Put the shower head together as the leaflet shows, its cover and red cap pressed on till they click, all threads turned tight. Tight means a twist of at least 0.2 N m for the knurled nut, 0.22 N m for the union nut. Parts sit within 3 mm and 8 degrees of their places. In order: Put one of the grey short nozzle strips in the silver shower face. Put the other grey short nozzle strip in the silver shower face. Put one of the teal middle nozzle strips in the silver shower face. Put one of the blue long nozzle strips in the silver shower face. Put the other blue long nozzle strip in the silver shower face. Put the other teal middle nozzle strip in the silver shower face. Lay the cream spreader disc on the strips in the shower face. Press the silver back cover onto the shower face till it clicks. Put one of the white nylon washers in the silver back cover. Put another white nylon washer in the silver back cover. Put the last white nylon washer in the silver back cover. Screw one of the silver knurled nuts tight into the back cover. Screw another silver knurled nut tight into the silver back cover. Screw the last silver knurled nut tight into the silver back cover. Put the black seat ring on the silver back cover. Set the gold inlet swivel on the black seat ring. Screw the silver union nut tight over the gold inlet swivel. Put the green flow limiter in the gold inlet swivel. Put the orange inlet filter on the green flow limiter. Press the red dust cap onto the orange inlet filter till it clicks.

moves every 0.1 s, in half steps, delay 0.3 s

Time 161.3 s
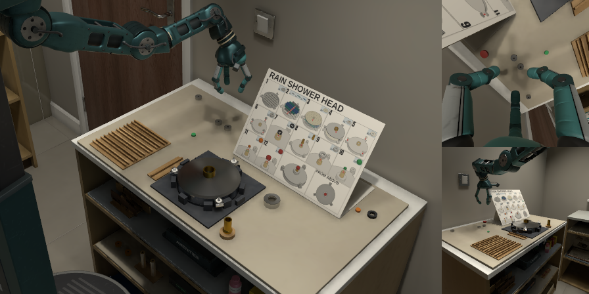C538 R511744650500600500405500532049t500464653i527516653m473516653e445683613

Rt500517494i483490491m517490491
Rt500501501i504502501m496502501
R500502500t500497502
R500512500e498522497
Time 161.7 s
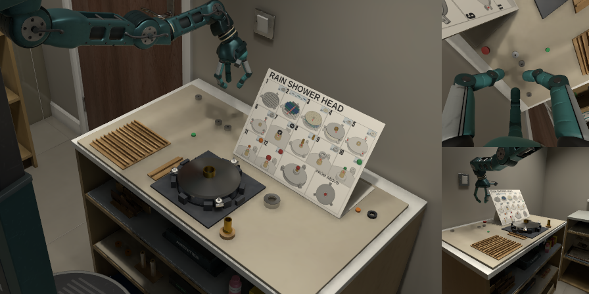C538 R511743651499600499405500532035t500470652i521512651m479512651e445681613

R500526500e498536497
R500540500e499544498
R501546502e499544498
R500556500e500546500
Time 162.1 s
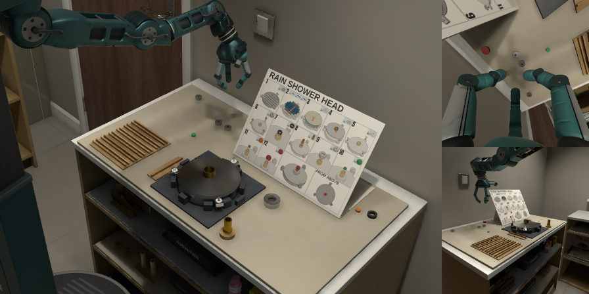C538 R511746651500600500405500532039t500471652i524514652m476514652e445685613

R500556500e500544500
R500548500e500546500
R500542500e500546500
R500544500e500546500
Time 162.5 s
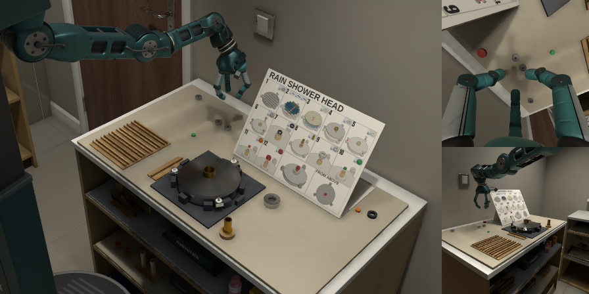C538 R511757651500600499405500532041t500471653i525514652m475514652e445694613

R500546500e500546500
R500544500e500546500
R500542500e500546500
R501540502e499546498
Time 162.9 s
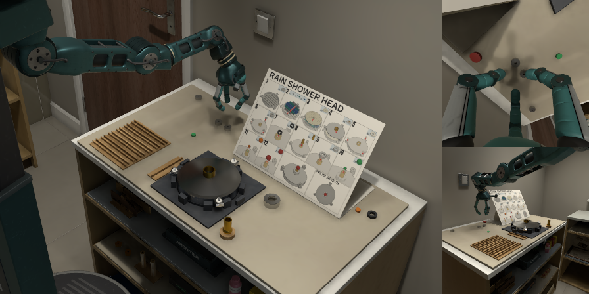C538 R511767651500600500405500532041t500471653i525514652m475514652e445705613

R500536500e499548498
R500524500e499540498
Re499516498
hold
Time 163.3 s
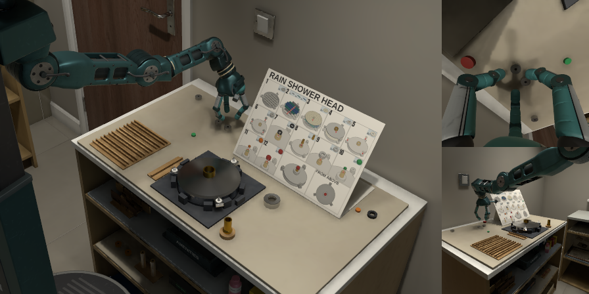C538 R511776651500600500405500532041t500471653i525514652m475514652e445715613

R500500500
hold
hold
R500502500509500498500
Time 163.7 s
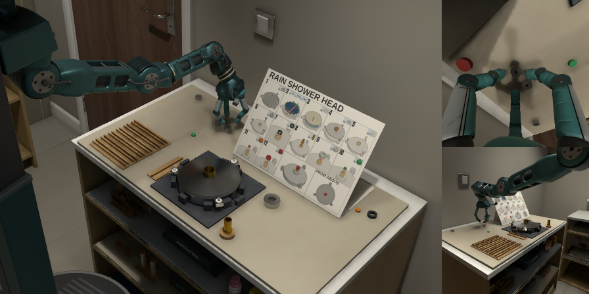C538 R511778651500600500405500532041t500471653i525514652m475514652e445716613

R500500497515500496500
R501502494510498497500
R500500497
hold
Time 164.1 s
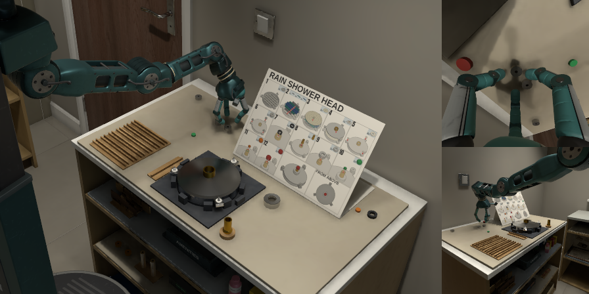C538 R511779651501600505405499532041t500471653i525514652m475514652e444723611

hold
hold
R497512500496502501500
R497524500491502502500
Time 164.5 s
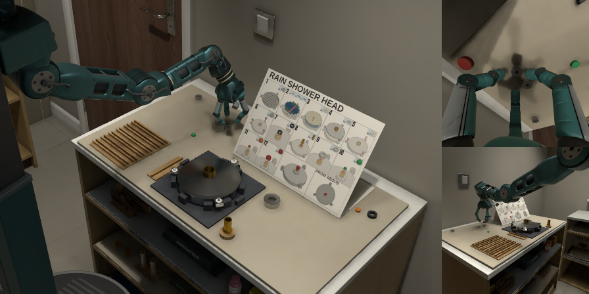C538 R511778651501600507405499531041t500471653i525514652m475514652e444725610

R498532501491500502500
R498534501493500500500
R498526501
R498516501
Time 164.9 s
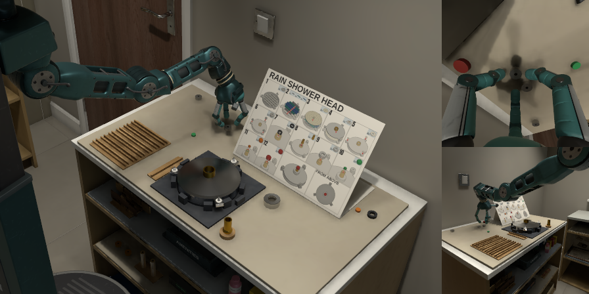C538 R511782651501600503405500532041t500471653i525514652m475514652e444720612

R500508500
hold
hold
hold
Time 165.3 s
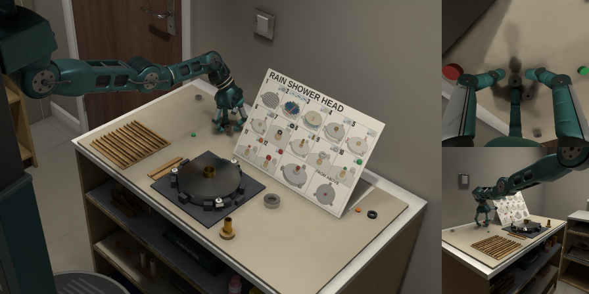C538 R511787651500600500405500532041t500471653i525514652m475514652e445716613

hold
Rt500505500i497498500m504498500
hold
Rt500505500i496498500
Rt500505500i496498500m504498500
Rt500505500m504498500
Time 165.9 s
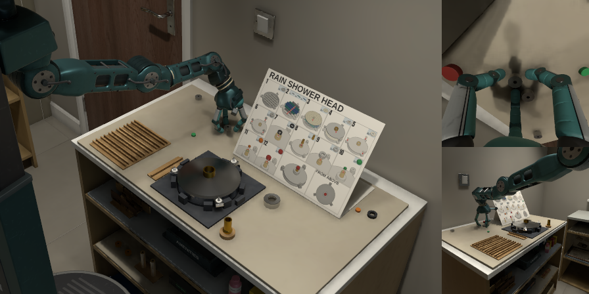C538 R511787651500600500405500532037t500473653i524514652m477513652e445716613

Rt500505500i496498500
Rt500505500i496498500m504498500
Rt500505500m504498500
Rt500500499i501500500m504498500
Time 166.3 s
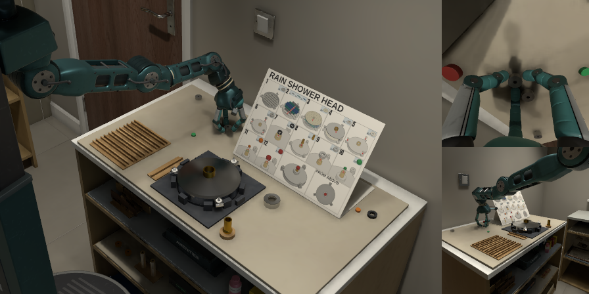C538 R511787651500600500405500532026t500480653i520511652m481511652e445716613

Rt500506497i493496497m506496497
Rt500512494i486492492m513492492
Ri485491492m513492492
hold
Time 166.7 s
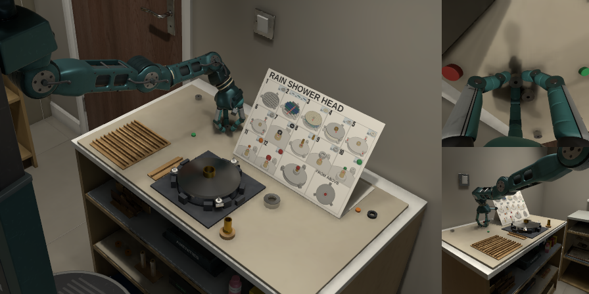C538 R511787651500600500405500532022t500482652i518510652m483510653e445716613

Ri487492494
hold
hold
R500480500
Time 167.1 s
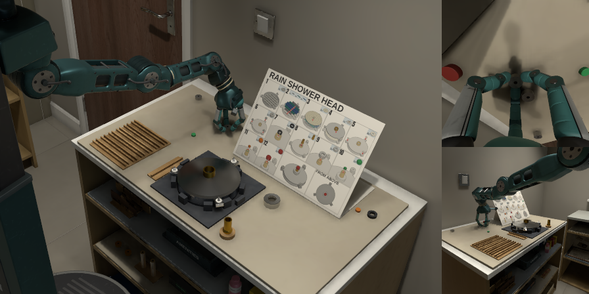C538 R511787651500600500405500532020t500483652i516509651m484509652e445716613

R500458500
R499436498
R500418493
R501418472498496501500t500513494i486491492m513492493
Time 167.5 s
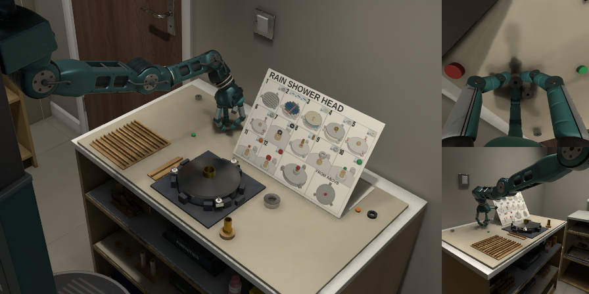C538 R511781651501600500405500532020t500483652i516510652m484509652e445719613

R505428446498492501500t500514493i485490491m515491492
R507454422500490500500t500516492i483489489m517490490
R508478407500488500500i482489489m518489489
R510494400498486501500i482489490
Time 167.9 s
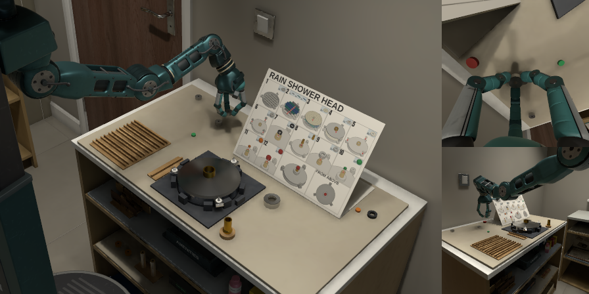C538 R511764643501600500404501528019t500483652i516509652m484509652e445724609

R510498400498486501500i483489490m517489490
R509500398500486500500
R509500398499486498500i483489490
R509502401497486500500i483489490m517489490
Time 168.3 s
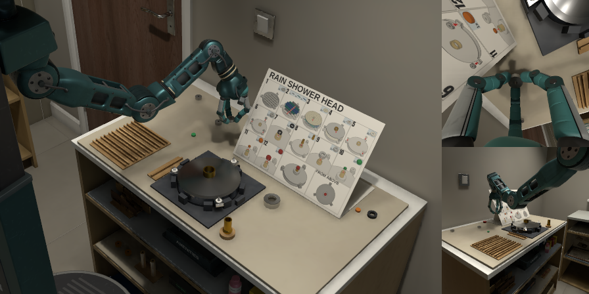C538 R513763623500600500402501520019t500483652i516509651m485509651e445736597

R507506410498488501500i483488490m517489490
R506522428500492500500i483488490m517489490
R504536449500494500500i483488490m517489490
R504540475i483488490m517489490
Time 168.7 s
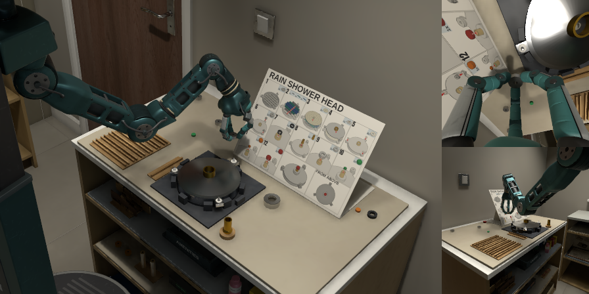C538 R515764600501600499400501509019t500483652i516509651m485509651e445743584

R502534493i483488490m517489490
R498520501i483488490m517489490
R498506501499500498500i483488490m517489490
Ri483488490m517489490
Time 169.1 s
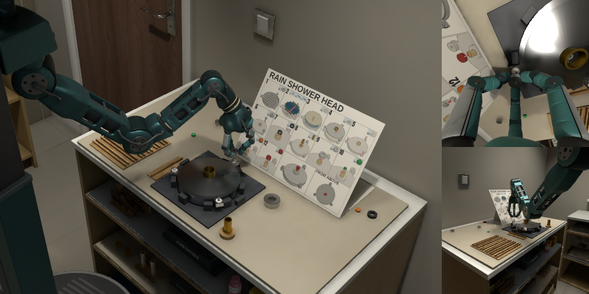C538 R515772595501600499400501507019t500483652i516509651m485509651e443747579

Ri483488490m517489490
R500500500i483488490m517489490
R500502500i483488490m517489490
R500506500i483488490m517489490
R500510500502500499500i483488490m517489490
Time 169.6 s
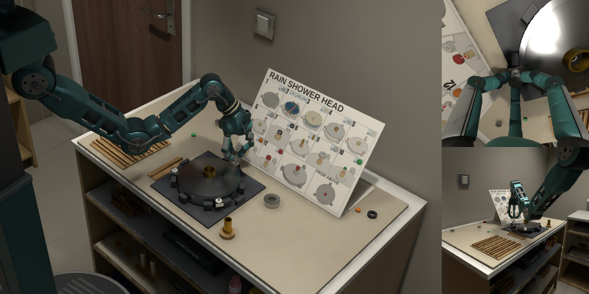C538 R515772595501600499400502507019t500483652i516509651m485509651e442748579

R500512500i483488490m517489490
R499508498i483488490m517489490
Ri483488490m517489490
Ri483488490m517488490
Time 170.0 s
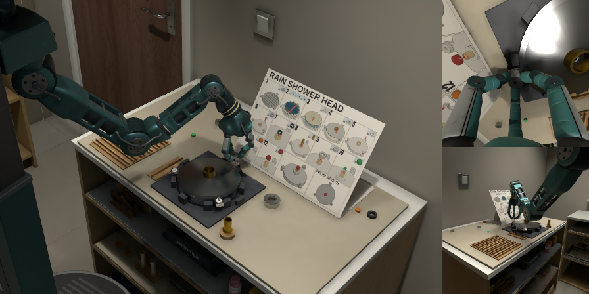C538 R515774595502600499400502507019t500483652i516509651m485509651e441749578

Ri484487490m517488490
Ri484487490m517488490
R500502500i484487490m516488490
R500506500t500517492i484487490m516488490
R500506500500510500500i484487490m516488490
R500504500500524500500i484487490m516488490
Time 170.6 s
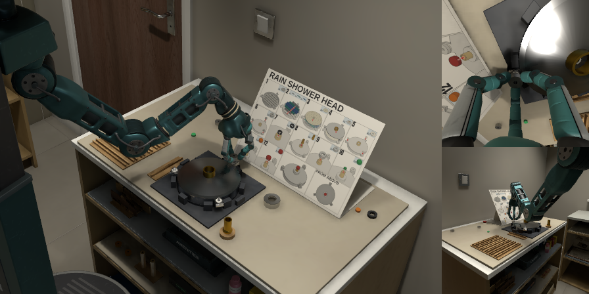C538 R515775595502600499400502507019t500483652i516509651m485509651e441749578

R500504500500542500500t500514493i487489492m514490492
R500504500498556501500t500512494i489490493m512491493
R500504500498562501500t500514493i487489492m513490492
R500502500500562500500t500516492i485487490m516488490
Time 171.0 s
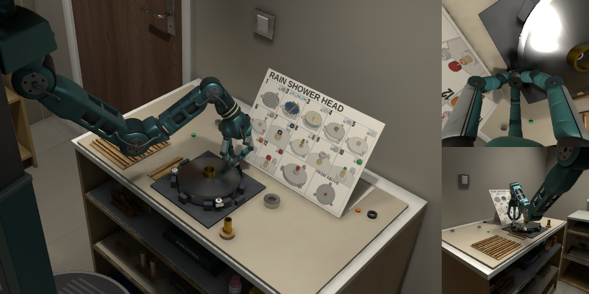C538 R515776595502600499403502524019t500483652i516509651m485509651e441748580

R500502500500562500500i484487490m516488490
R500504500500564503500i484487490m516488490
R500502500500562503500i484487490m516488490
R499502498500558500500i484487490m516488490
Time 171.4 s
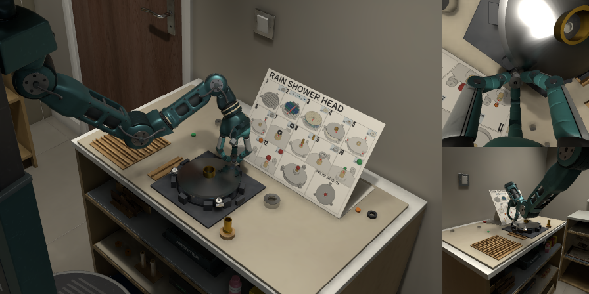C538 R515776595502600499424502565019t500483652i516509651m485509651e444743584

R499502498500536500500t500514493i487488492m513489492
R499502498498512501500t500516492i485487491m515488491
Ri484486490m516488490
Ri484486490m516487490
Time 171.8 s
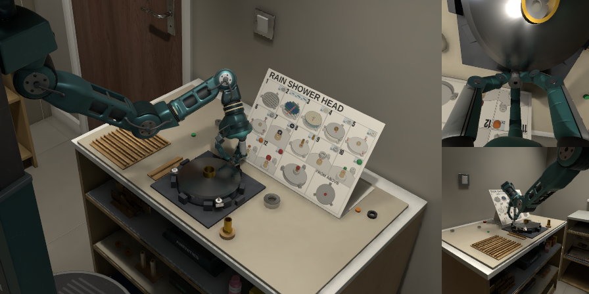C538 R515776595501600499455502589019t500483652i516509651m484509651e449738587

Rt500513494i488490493m513490493
R500500500t500504498i496496498m504497498
R500498503t500499500i501500500m499500500
R500498520503498500500t500499500m499501500
R500500533506500501500t500499500i501501500m499501500
R493500520t500500499i502501500m497501500
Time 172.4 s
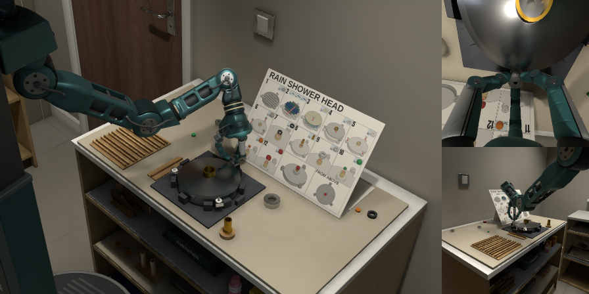C538 R515775595500600498456502590021t500482652i517510652m484509652e449737587

R483502500t500501498i503502500m497502500
R474502495500498500500t500503497i502501500
R470500493t500505497
R478500484t500506497
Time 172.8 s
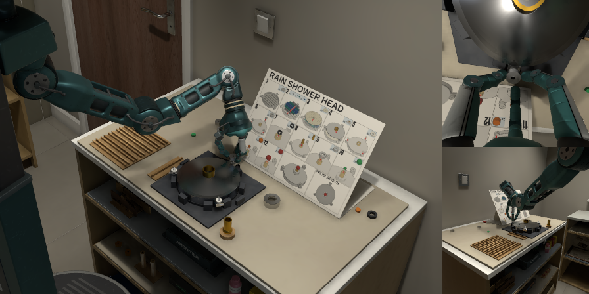C538 R515775598500600500456500590028t500474654i518511652m482510652e448737588

R491500474t500507498
R509500476t500501500
R523500480t500498501
R526500478m504498499
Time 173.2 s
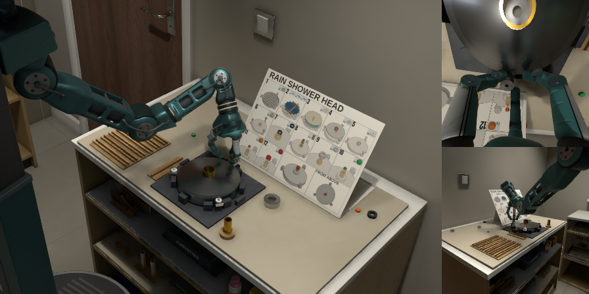C538 R510775595500600500456500590029t500478651i520511652m479512652e445742586

R525500474t500498501
R529500486m509495498
R530500503m510494497
R514498519m508495497
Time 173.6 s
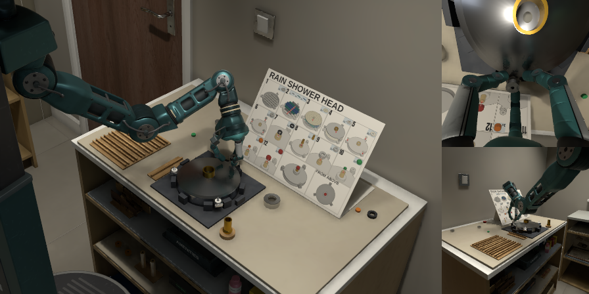C538 R514775591500600500455500589034t500477652i520511652m474515654e448739584

R502498529m500500499
R502500536m497502501
R508500537
R497500532i494496498
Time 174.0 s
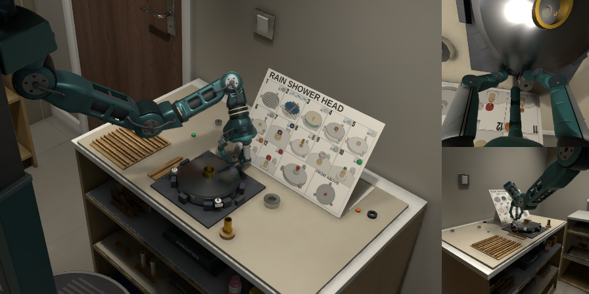C538 R518776592500600500456500590029t500476652i522513653m483510651e451735586

R481500522i492495497
R474500502i495497498
R473500488i499500500
R470500487t500502499i502501501
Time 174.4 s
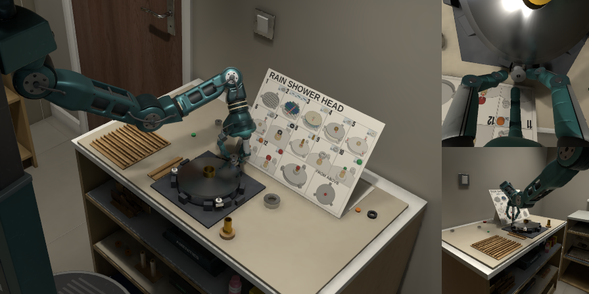C538 R517776599500600500456500590031t500476652i521512652m480512652e450735589

R468500491
R478502484t500505498
R491502474
R509500476
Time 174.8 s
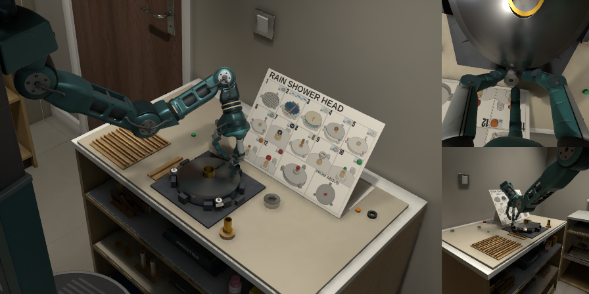C538 R512775597501600500456500590032t500472653i519511652m480512652e446740587

R523500480t500499500
R526500478t500499501
R526500475
R528500487m507496497
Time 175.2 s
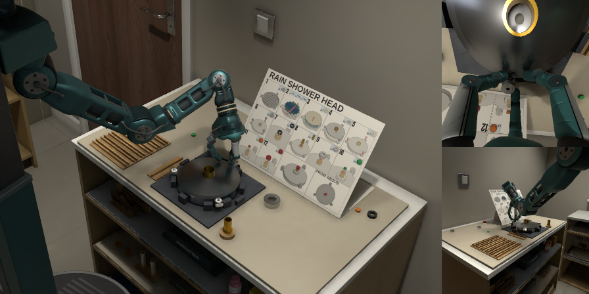C538 R511776593500600500455500589032t500477652i520512652m477514653e447741585

R530500503m509495497
R514500519
R502498529m500500501
R502500536m498501501
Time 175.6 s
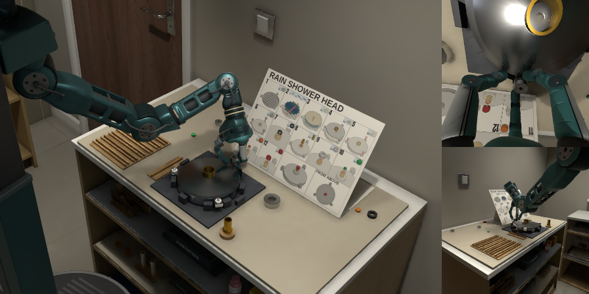C538 R518776590500600500456500590031t500476653i520512652m480512652e451736584

R506500535
R496500531
R481500522i493496498
R474500502i496498499
